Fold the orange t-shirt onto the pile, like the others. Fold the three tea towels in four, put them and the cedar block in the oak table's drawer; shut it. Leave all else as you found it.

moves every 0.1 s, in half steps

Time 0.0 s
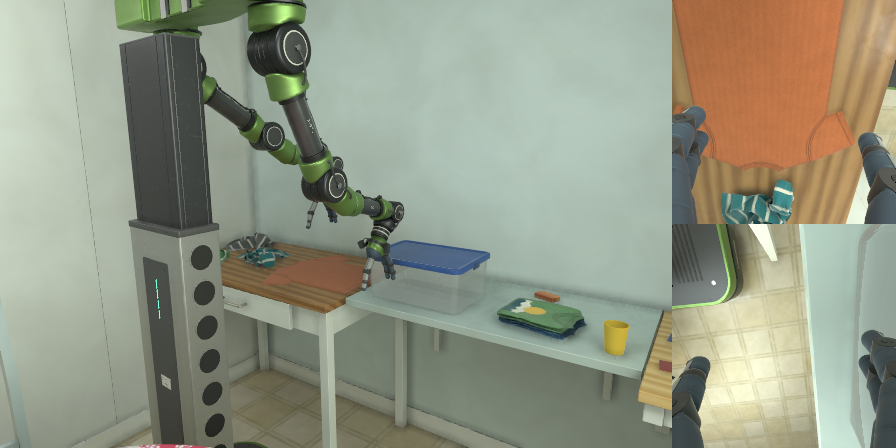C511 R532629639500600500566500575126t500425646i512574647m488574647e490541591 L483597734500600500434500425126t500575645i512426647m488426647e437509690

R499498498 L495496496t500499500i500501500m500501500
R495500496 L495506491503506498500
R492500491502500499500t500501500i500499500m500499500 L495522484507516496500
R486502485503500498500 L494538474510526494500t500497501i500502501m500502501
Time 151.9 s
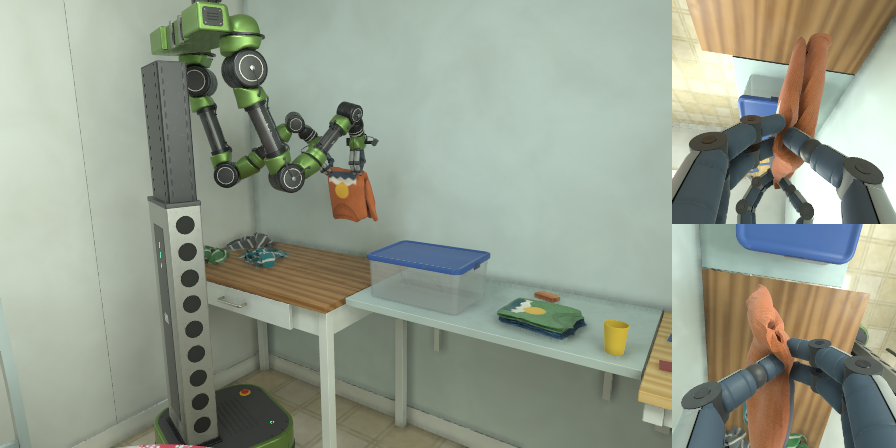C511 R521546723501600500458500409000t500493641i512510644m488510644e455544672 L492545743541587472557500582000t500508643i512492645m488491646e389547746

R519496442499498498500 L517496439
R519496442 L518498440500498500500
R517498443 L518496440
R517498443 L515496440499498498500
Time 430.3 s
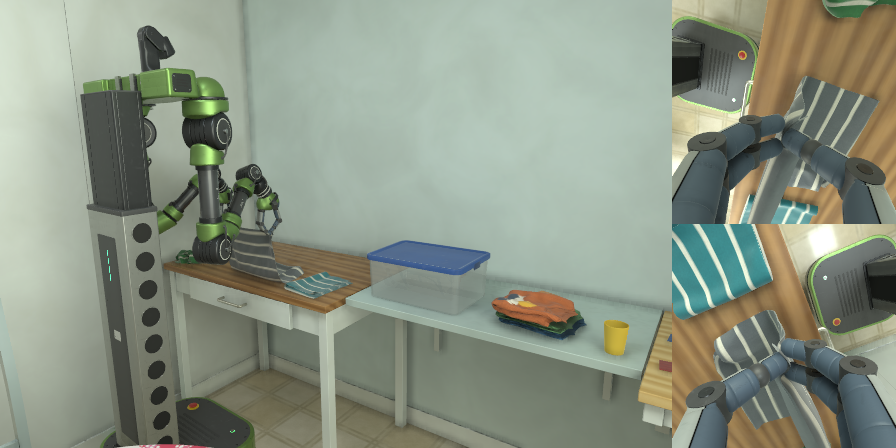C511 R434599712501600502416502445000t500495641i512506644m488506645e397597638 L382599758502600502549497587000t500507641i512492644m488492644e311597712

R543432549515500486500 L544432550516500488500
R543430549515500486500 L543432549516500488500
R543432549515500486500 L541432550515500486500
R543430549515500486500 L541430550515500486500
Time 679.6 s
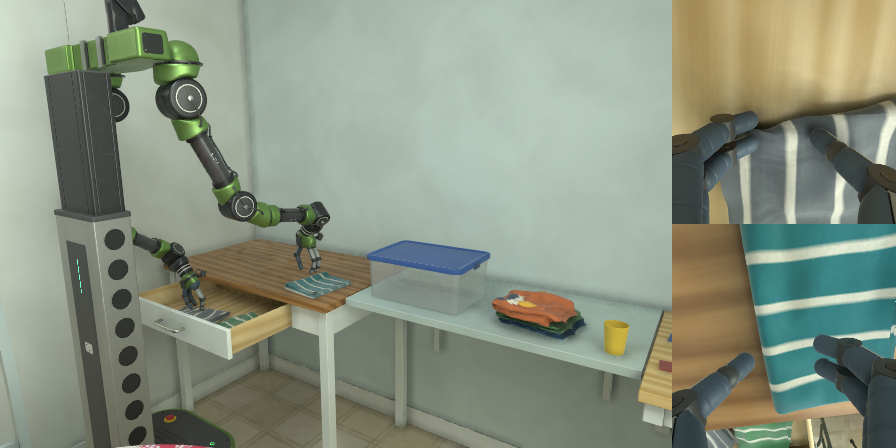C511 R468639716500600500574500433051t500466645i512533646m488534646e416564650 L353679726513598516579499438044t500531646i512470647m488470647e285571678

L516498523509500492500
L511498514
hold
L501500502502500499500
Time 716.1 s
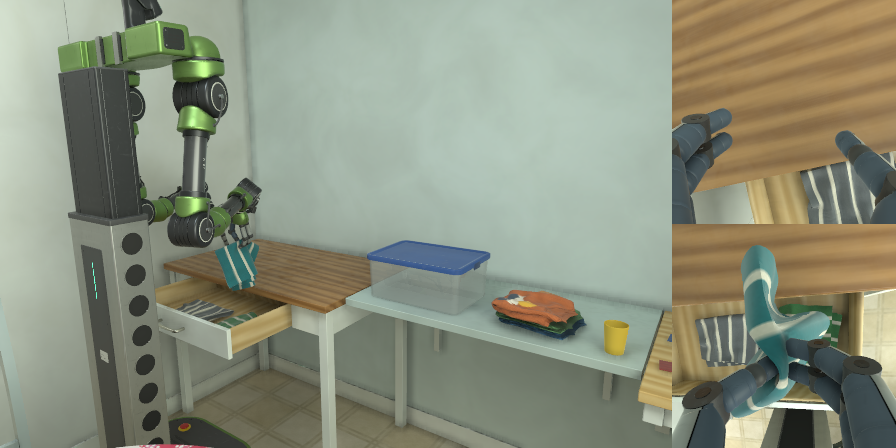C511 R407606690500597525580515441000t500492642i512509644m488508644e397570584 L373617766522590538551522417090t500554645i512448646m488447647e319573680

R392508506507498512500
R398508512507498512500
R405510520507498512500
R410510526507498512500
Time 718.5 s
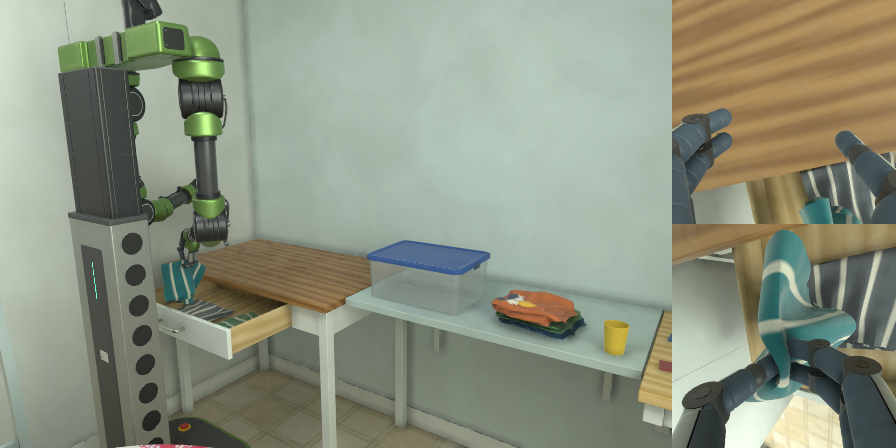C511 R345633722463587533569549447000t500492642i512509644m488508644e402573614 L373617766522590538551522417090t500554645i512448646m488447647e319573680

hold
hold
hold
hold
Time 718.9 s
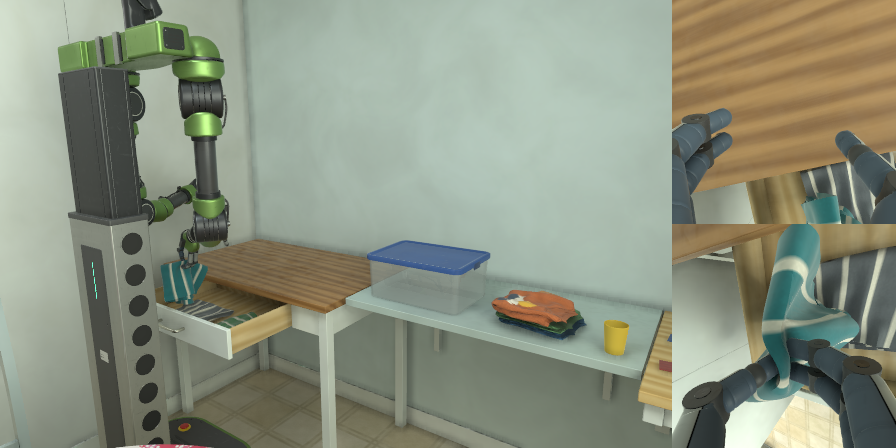C511 R345633722463587533569550447000t500492642i512509644m488508644e402573614 L373617766522590538551522417090t500554645i512448646m488447647e319573680

hold
R501498497
hold
hold
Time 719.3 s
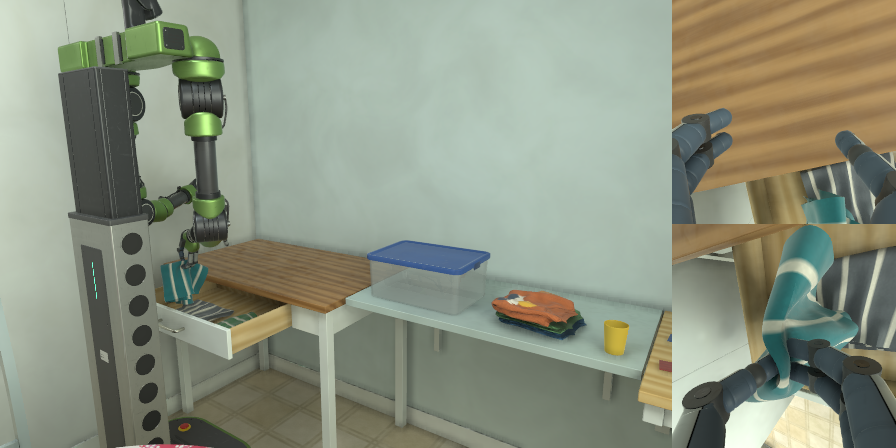C511 R345633722463587533569550447000t500492642i512509644m488508644e402573614 L373617766522590538551522417090t500554645i512448646m488447647e319573680

hold
hold
hold
hold
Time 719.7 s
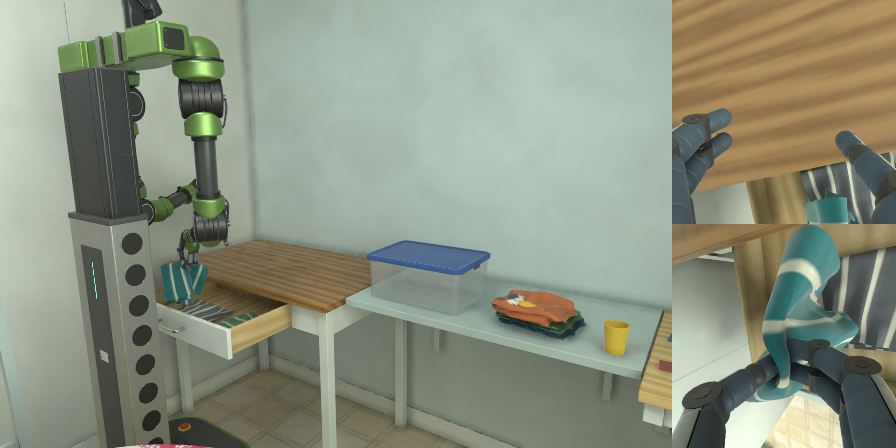C511 R345633722463587533569550447000t500492642i512509644m488508644e402573614 L373617766522590538551522417090t500554645i512448646m488447647e319573680

hold
hold
hold
hold
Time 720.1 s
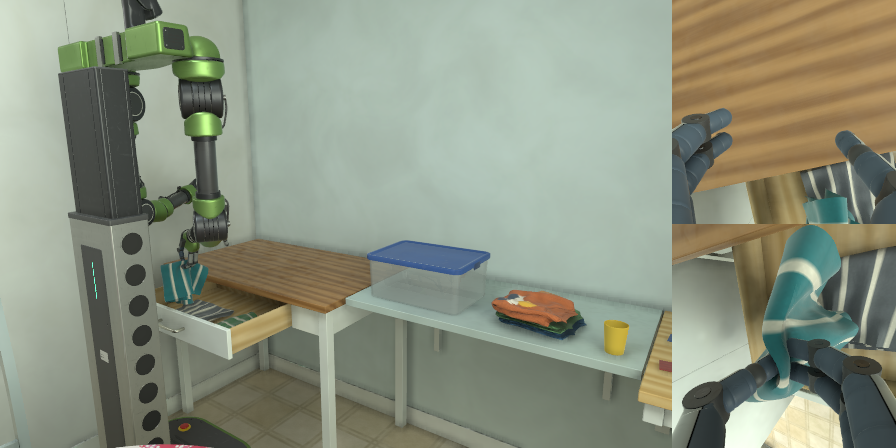C511 R345633722463587533569550447000t500492642i512509644m488508644e402573614 L373617766522590538551522417090t500554645i512448646m488447647e319573680

hold
hold
hold
hold
hold
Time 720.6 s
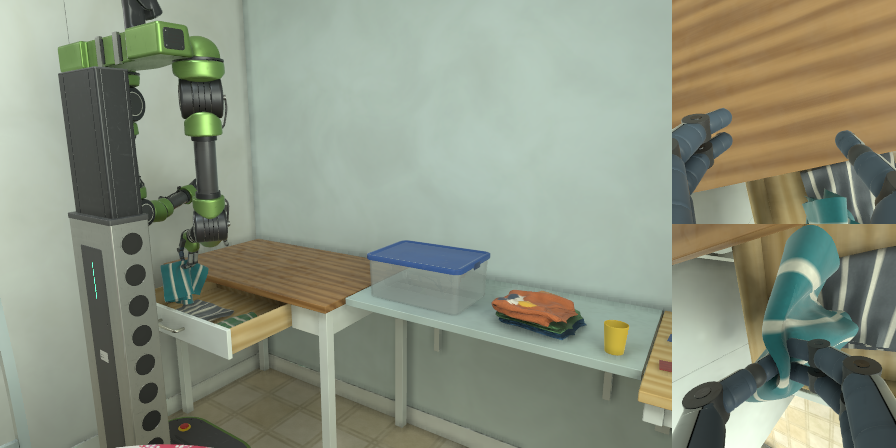C511 R345633722463587533569550447000t500492642i512509644m488508644e402573614 L373617766522590538551522417090t500554645i512448646m488447647e319573680

hold
hold
hold
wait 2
R484500512502500503500
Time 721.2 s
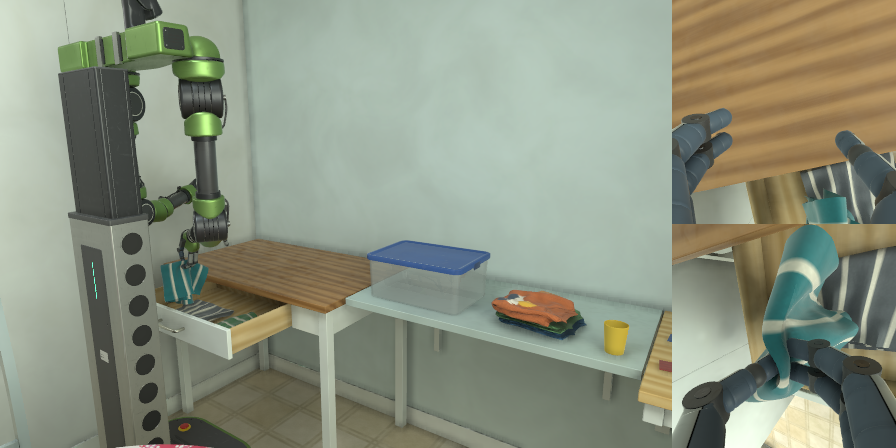C511 R345633722463587533569550447000t500492642i512509644m488508644e402573614 L373617766522590538551522417090t500554645i512448646m488447647e319573680

R468500528502500508500
R458502539504500511500
R456504540505500513500
R464506533505500513500i500485493
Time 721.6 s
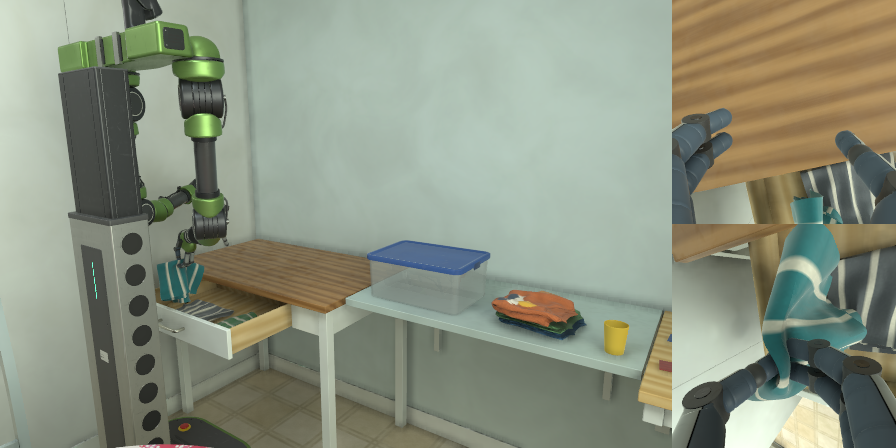C511 R338634728458583535566555449000t500492642i512509644m488508644e400572620 L373617766522590538551522417090t500554645i512448646m488447647e319573680

R469508530504500511500
R477516523503500510500
R481526518504500507500
R487532513504500507500
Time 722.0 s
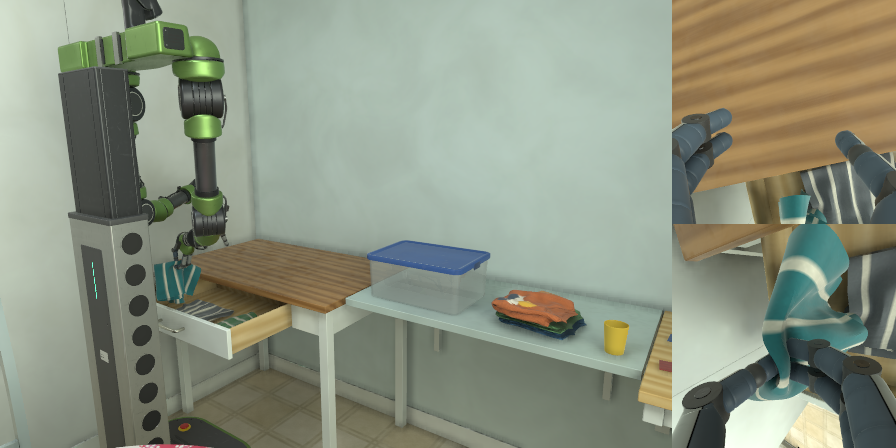C511 R334637733453580537563559450000t500492642i512509644m488508644e398571626 L373617766522590538551522417090t500554645i512448646m488447647e319573680

R491532508506500506500
R502524499
R515516486
R531508474
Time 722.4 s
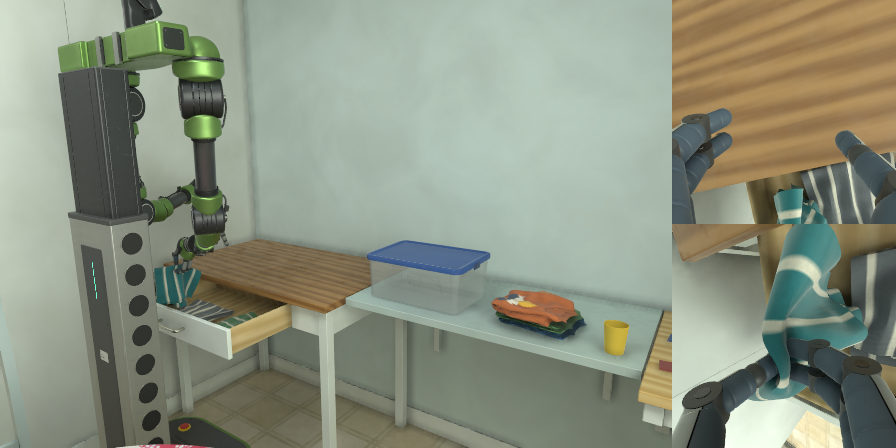C511 R334641733452579539562562451000t500492642i512509644m488508644e397571629 L373617766522590538551522417090t500554645i512448646m488447647e319573680

R542504465
R548504460
R548504460
R545506462
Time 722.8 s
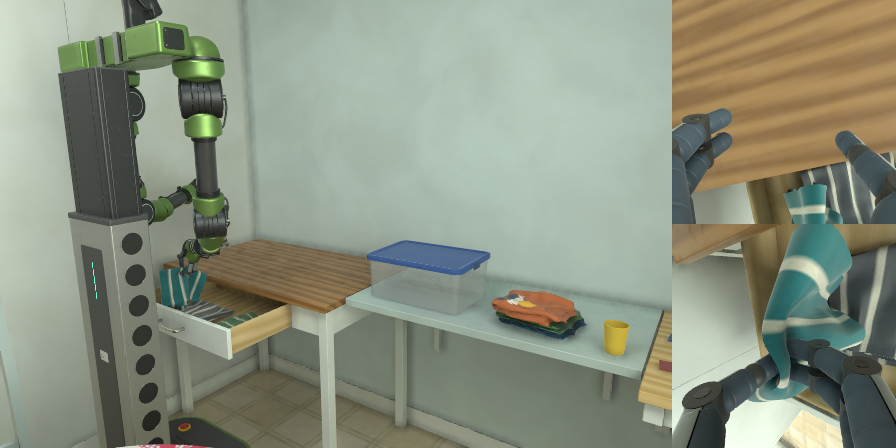C511 R342642727452579539562562451000t500492642i512509644m488508644e400572622 L373617766522590538551522417090t500554645i512448646m488447647e319573680

R541508466
R534510471
R533512473
R530516473
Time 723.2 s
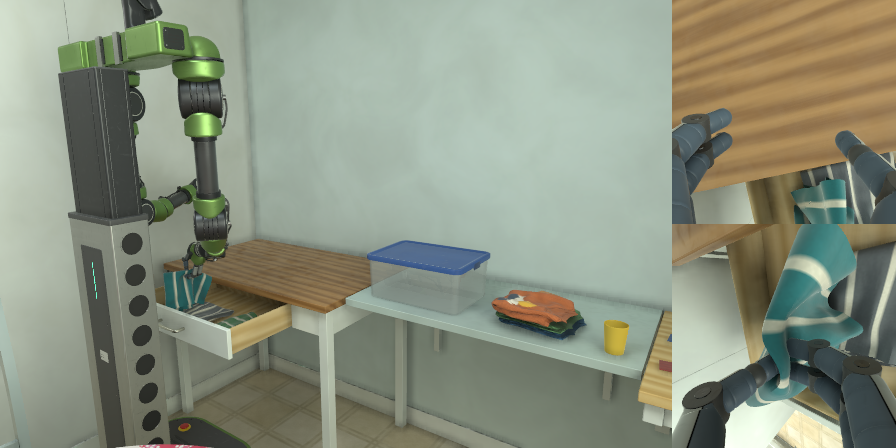C511 R348644722452579539562562451000t500492642i512509644m488508644e402573616 L373617766522590538551522417090t500554645i512448646m488447647e319573680

R530518475
R527518475
R528520476
R528520476
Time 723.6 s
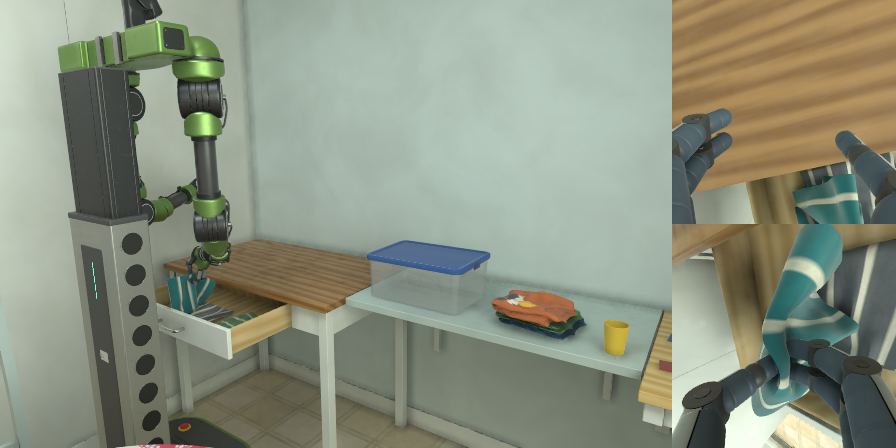C511 R353647718452579539562562451000t500492642i512509644m488508644e403573613 L373617766522590538551522417090t500554645i512448646m488447647e319573680

R526520477
R526522477
R524526478
R524528478
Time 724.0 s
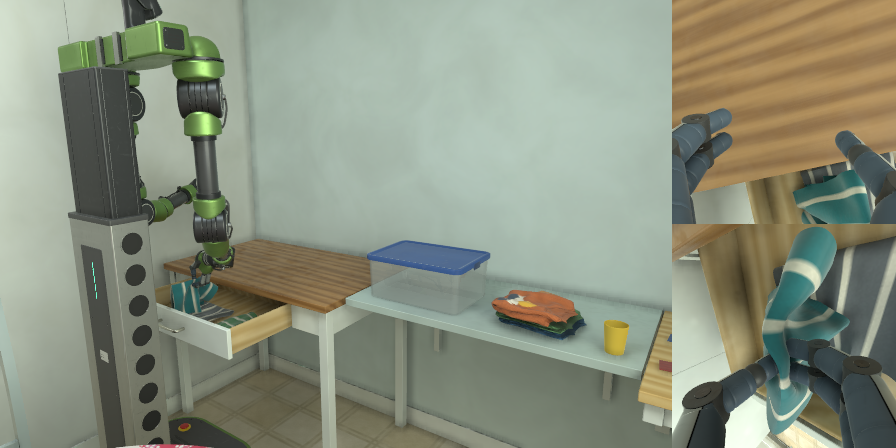C511 R357651715452579539562562451000t500492642i512509644m488508644e403573611 L373617766522590538551522417090t500554645i512448646m488447647e319573680

R523530479
R521528480
R521530480
R520528483
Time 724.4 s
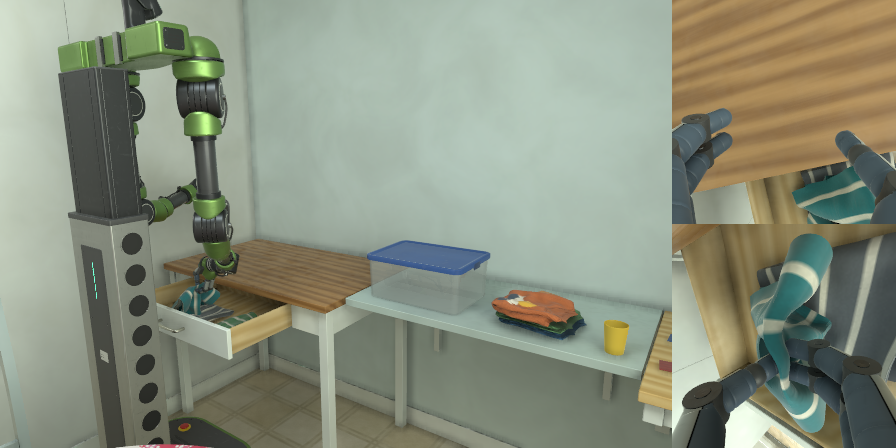C511 R360656712452579539561562451000t500492642i512509644m488508644e404573611 L373617766522590538551522417090t500554645i512448646m488447647e319573680

R519528484
R517528485
R515530486
R515530486
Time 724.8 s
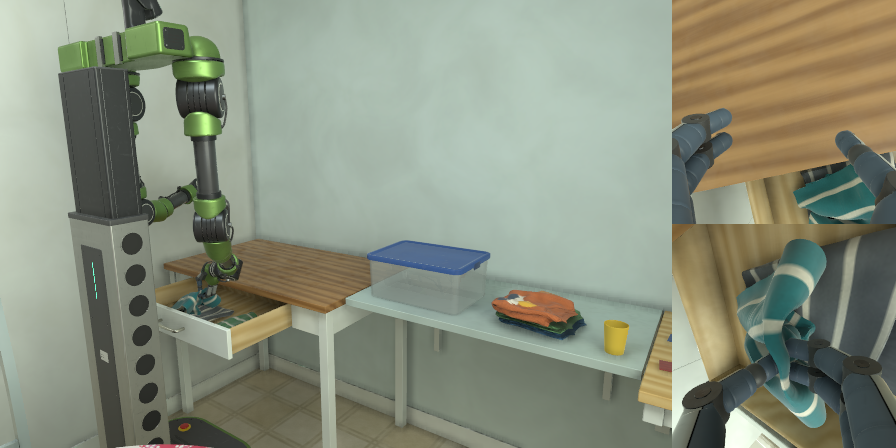C511 R363661710452579539561562451000t500492642i512509644m488508644e404573612 L373617766522590538551522417090t500554645i512448646m488447647e319573680

R513530487
R513530487
R512530488
R508522490
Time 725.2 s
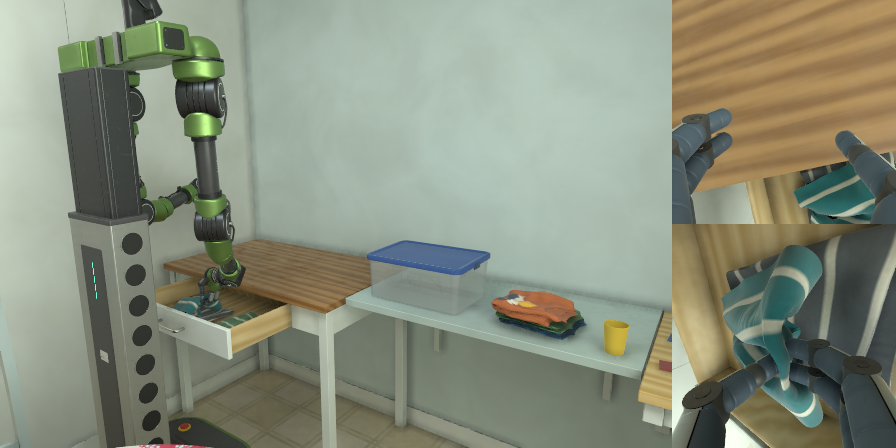C511 R365665708452579539561562451000t500492642i512509644m488508644e404573615 L373617766522590538551522417090t500554645i512448646m488447647e319573680

hold
hold
hold
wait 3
R504500495 B500502500
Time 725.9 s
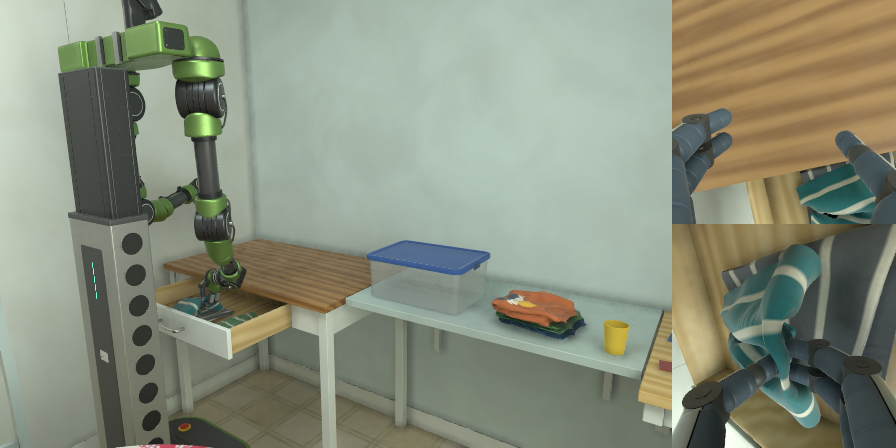C511 R366667708452579539562562451000t500492642i512509644m488508644e404573616 L373617766522590538551522417090t500554645i512448646m488447647e319573680

R508500493 B500504500
R512500488 B500507500
R515498486 B500509500
R519498484 B500512500
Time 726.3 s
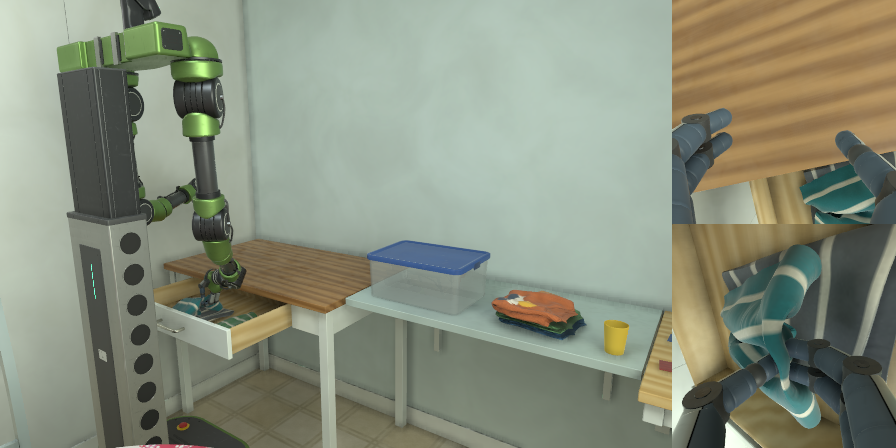C511 R366667708452578539561562451000t500492642i512509644m488508644e402573617 L371617768522590538551522417090t500554645i512448646m488447647e317573682

R523500479 B500513500
R526500477 B500514500
R530500475 B500515500
R531498474 B500516500
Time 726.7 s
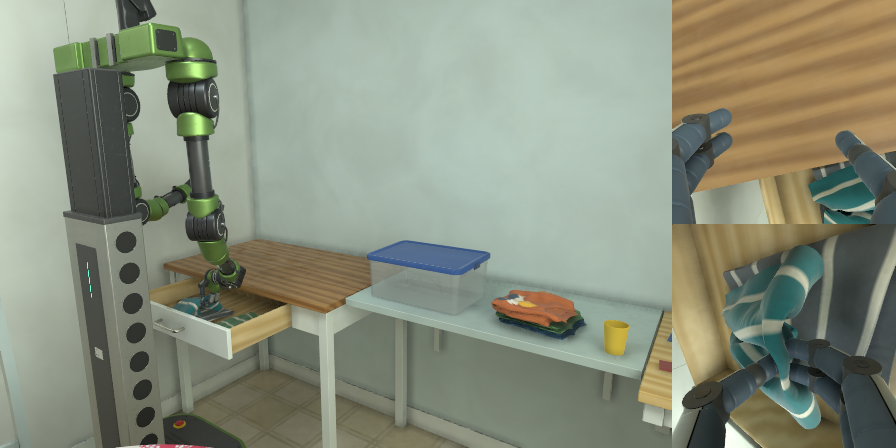C511 R365667708452579539562562451000t500492642i512509644m488508644e398573617 L366617771522590538551522417090t500554645i512448646m488447647e312573685

R530500473 B500517500
R530500473 B500516500
R531498474 B500516500
R531500474 B500515500
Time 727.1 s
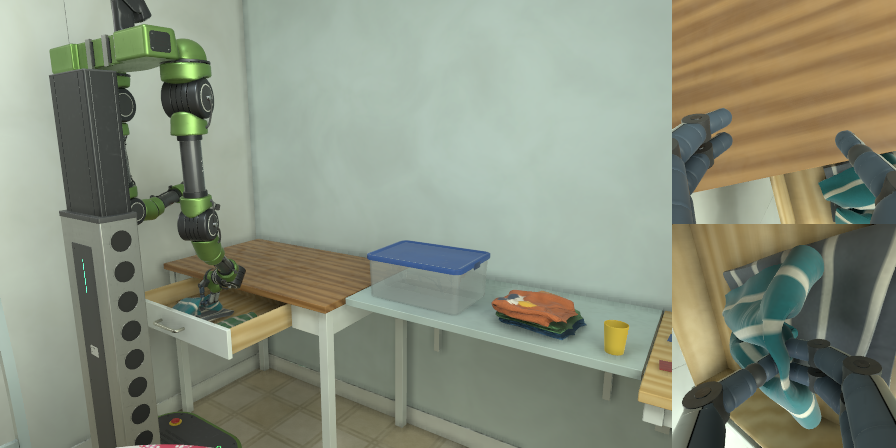C511 R365667708452579539561562451000t500492642i512509644m488508644e392573618 L361617776522590538551522417090t500554645i512448646m488447647e307573689

R530500475 B500515500
R526500477 B500513500
R524498481 B500511500
R519498482 B500509500
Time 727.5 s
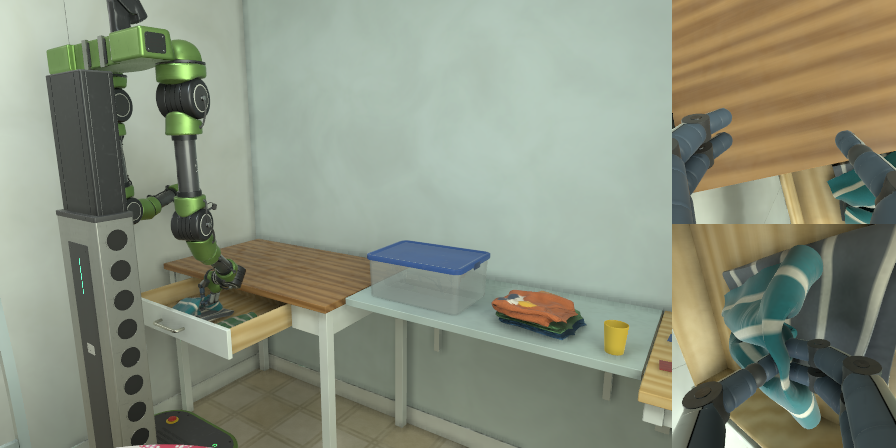C511 R366667708452579539562562451000t500492642i512509644m488508644e387573619 L357617779522590538551522417090t500554645i512448646m488447647e303573693

R515498486 B500507500
R512500488 B500505500
hold
hold
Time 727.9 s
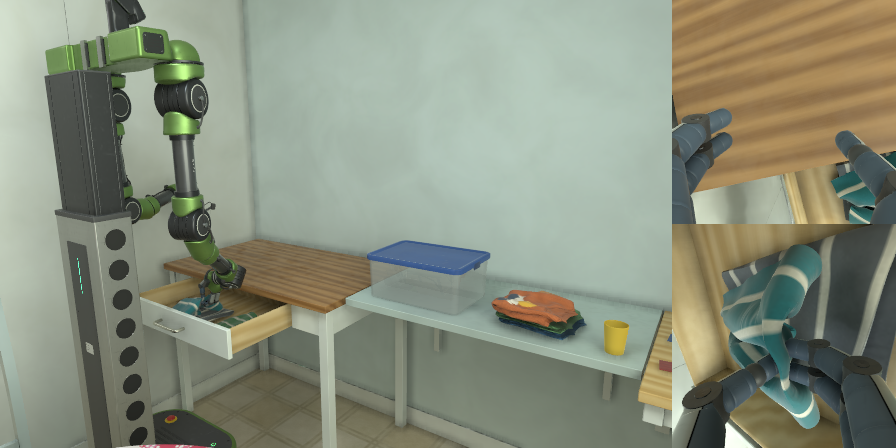C511 R366667708452579539562562451000t500492642i512509644m488508644e385573619 L355617780522590538551522417090t500554645i512448646m488447647e301573694

hold
hold
hold
hold
R488478507499500498500
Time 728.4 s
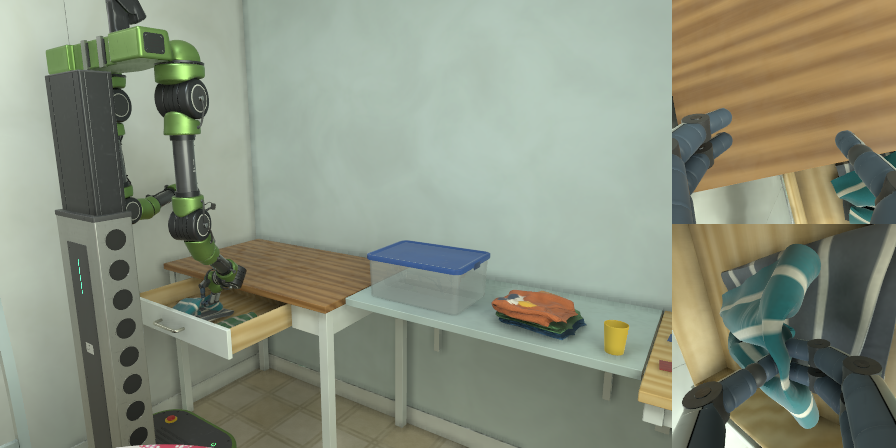C511 R366667708452579539562562451000t500492642i512509644m488508644e385573619 L356617780522590538551522417090t500554645i512448646m488447647e301573694

R479456515497500495500
R471436522496500493500
R470432520494500494500
R474430518494500494500
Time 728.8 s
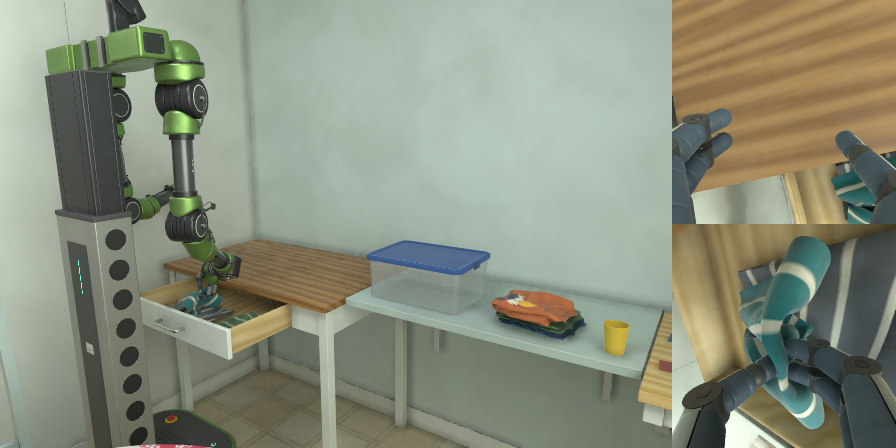C511 R363659711454581537564559450000t500492642i512509644m488508644e384573613 L355617780522590538551522417090t500554645i512448646m488447647e301573694

R477430516494500494500
R480430514498500492500
R483430510498500489500
R485428509501500486500
